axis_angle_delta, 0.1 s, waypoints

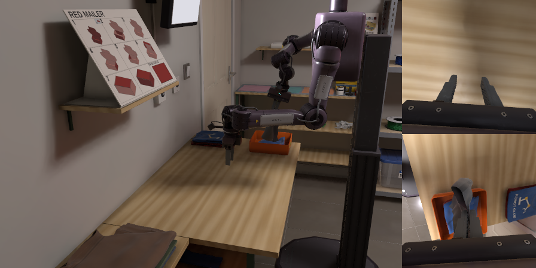R 320 -153 1011, 28 1 -96, 96 1 28, 3. L 446 272 902, 5 0 -100, 1 -100 0, 45. Base. Camera 88 1701 1512, 30 -90 -32, -95 -31 -2

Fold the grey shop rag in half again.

right position: -0.3 4.1 0.0; rotation: -0.20 0.95 -0.25 0.6; gripper: 0.0
left position: 0.0 0.0 0.0; rotation: 0.45 0.89 0.04 0.5
base: 0.0 0.0 0.0
